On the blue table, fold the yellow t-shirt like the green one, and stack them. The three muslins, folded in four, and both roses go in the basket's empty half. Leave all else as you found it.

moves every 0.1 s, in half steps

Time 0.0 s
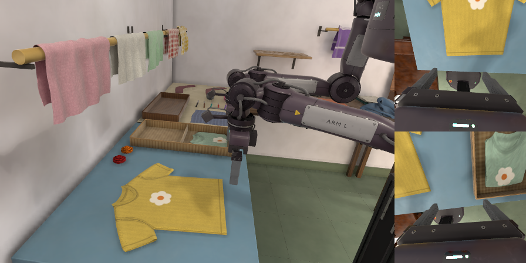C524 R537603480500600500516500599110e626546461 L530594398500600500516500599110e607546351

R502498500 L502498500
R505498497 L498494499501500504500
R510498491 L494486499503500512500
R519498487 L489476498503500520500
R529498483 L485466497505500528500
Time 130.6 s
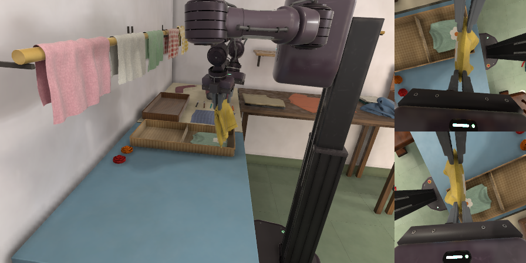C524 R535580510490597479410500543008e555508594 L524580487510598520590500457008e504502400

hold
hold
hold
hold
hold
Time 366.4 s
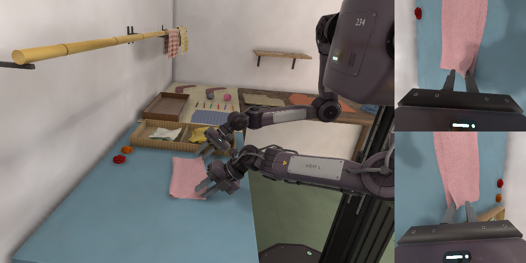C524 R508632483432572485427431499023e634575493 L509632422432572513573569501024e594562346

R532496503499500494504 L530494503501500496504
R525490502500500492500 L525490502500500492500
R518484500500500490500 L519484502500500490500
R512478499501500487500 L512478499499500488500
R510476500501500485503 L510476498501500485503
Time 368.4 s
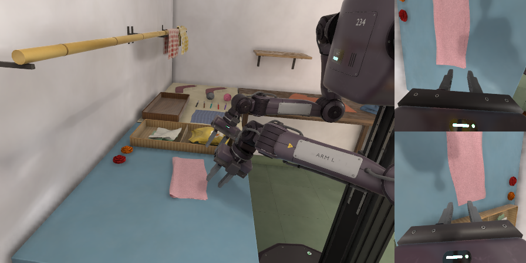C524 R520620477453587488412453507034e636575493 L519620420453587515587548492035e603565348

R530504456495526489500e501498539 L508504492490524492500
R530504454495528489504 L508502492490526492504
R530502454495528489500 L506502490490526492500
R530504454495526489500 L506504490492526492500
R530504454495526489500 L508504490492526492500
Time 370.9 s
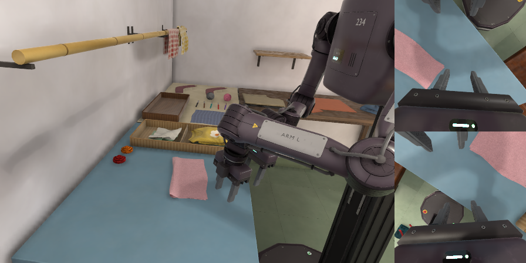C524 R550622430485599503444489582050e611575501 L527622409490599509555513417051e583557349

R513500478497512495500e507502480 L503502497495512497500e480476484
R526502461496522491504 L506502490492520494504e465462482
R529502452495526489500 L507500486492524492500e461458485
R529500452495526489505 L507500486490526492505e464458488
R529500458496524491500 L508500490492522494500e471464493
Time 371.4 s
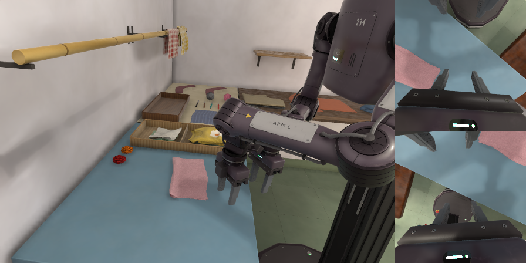C524 R556622420494600501460496592055e612575492 L528623406496600504539505408056e574548346

R525500467496520493500 L506500492492518494500e478472495
R519500475497514495500 L505500495495514495500e485480496
R513500485497510497500 L503500497497510497500
R507500494
hold
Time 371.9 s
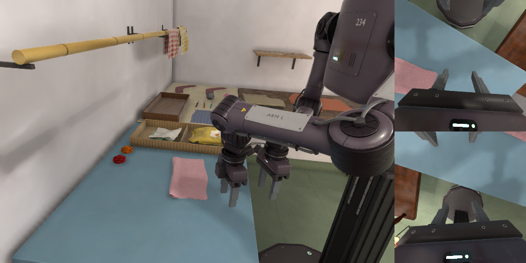C524 R561622413498600500472500596055e612575487 L529623404500600500528500404056e570543346

hold
R500500502
hold
hold
L503498503
hold
L500500502
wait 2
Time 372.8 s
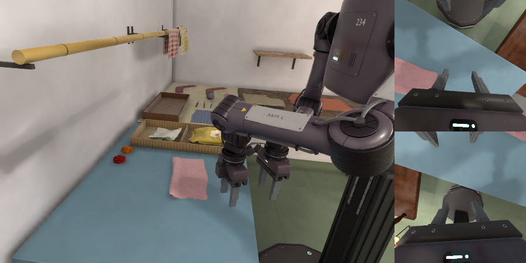C524 R561622413498600499471500596055e612575487 L529623404500600500529500404056e570543346

B502499497
B510498490
B520495480
B530492470
B538490462
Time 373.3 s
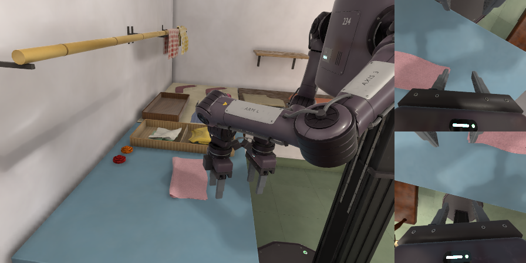C524 R550622422498600500478500598055e607575491 L517623415500600500522500402056e557543353

B544489456
B546488453
R505498497 B546488453
B543488456
B538490461
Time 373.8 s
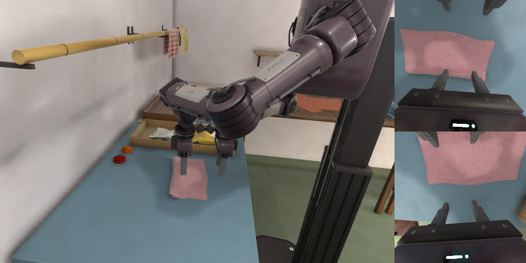C524 R524622445498600500496500600055e593575503 L491623444500600500504500400056e520543375

B531493469
B521495478
B510497489
hold
hold
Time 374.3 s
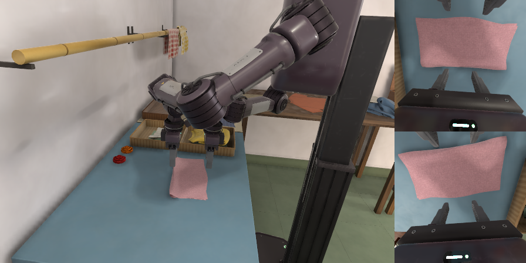C524 R517622454498600500501500600055e588575510 L484623455500600500499500400056e506543386

hold
hold
hold
hold
hold
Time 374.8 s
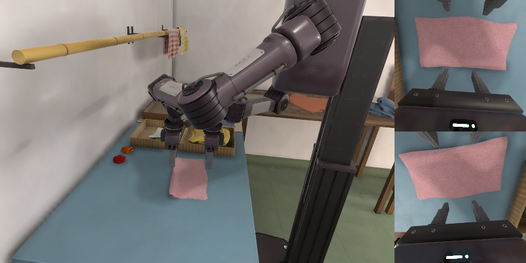C524 R516623454498600500501500600055e588575509 L483623455500600500499500400056e506543386

hold
hold
hold
R500504502 L502504501
R502510500500498498500 L504508499e496494499
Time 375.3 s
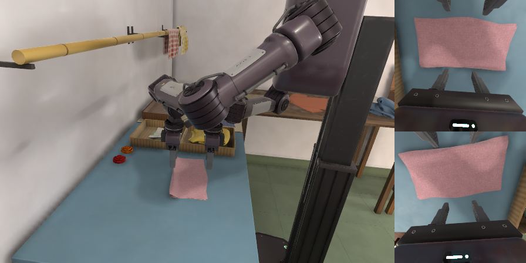C524 R517623454498600500501500600055e588575509 L484624454500600500499500400056e506543386

R503516497500494498500 L507514494e495492495
R503520497500494498500 L506518492500498500500e499494494
R501522498499494496500 L508522492e499496496
R501522498501494496500 L507522494500498502500e499496496
R502522500 L505522497e498498499
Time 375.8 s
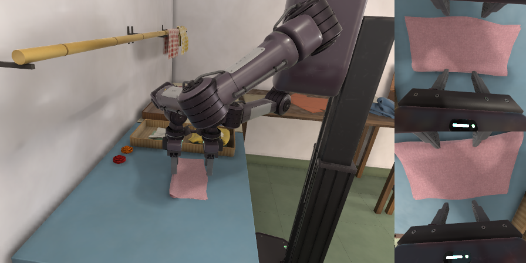C524 R517629452502600500495500600055e588575505 L485630452500600500500500400056e505542384

R500522500 L504520499e499498502
R500524502 L502520500
R500522502 L504522501
R502520501 L504520501
R502516500 L502516501
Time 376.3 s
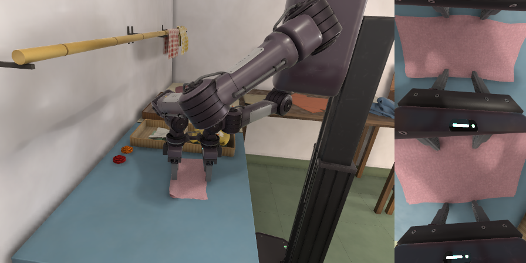C524 R516636453502600500495500600055e589575503 L485636452500600500500500400056e506543385

R500512500 L502512500
R500506502 L502506500
L502502501
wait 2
R503504503500500500497
R503504503500500500490 L502502501
R503504503500500500490
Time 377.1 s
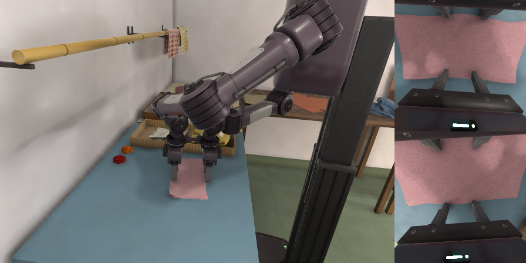C524 R516637452501600500495500600055e589575503 L485637452500600500500500400056e506543385

hold
hold
R503504503500500498493 L502502501500500500496
hold
R502504501500500500497 L502502500500500500490
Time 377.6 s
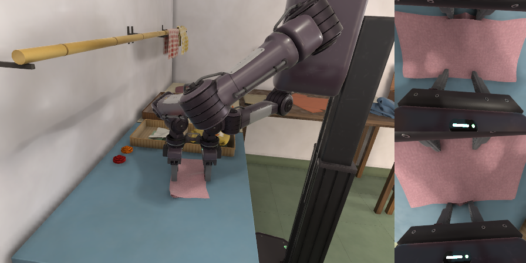C524 R516637453501600500495500600039e589575503 L485637452500600500500500400055e506543385

L502502501500500500490
R503504503500500500495 L502502501500500500490
L502502501500500500495
R504504501 L502502500
hold
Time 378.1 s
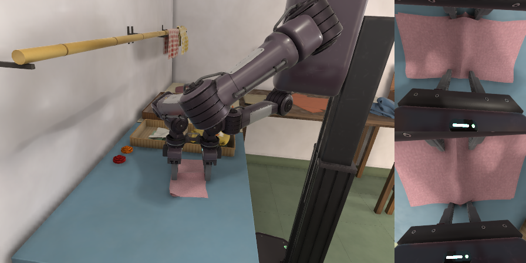C524 R516637452501600500496500600031e589575503 L485637452500600500500500400041e506543385

hold
hold
R503504503 L502502500500500500495
L502502501500500500490
hold
R502504501500500498496 L502502500500500500496
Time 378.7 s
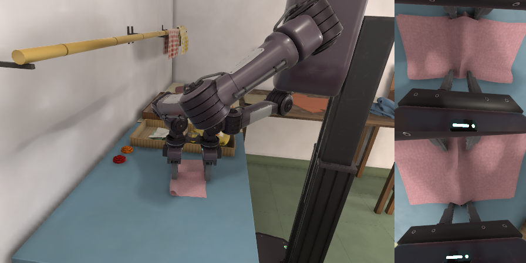C524 R516637452501600500495500600031e589575503 L485637452500600500500500400032e506543386

R503504503
R503504503500500500490 L502502501500500500495
R505504503500500500496
R504504501500498500497 L504502501500500500496
hold
